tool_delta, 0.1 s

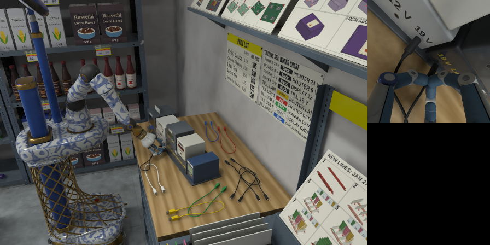R -138 908 1394, 65 75 12, 53 -33 -78, 1, tips 0 -9 133, 5 3 131, -7 8 134. Base. Camera 1790, -1 46 89, 100 2 0

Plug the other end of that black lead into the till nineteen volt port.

R505501505500501500502t500514489i485491486m517486483 B500500500
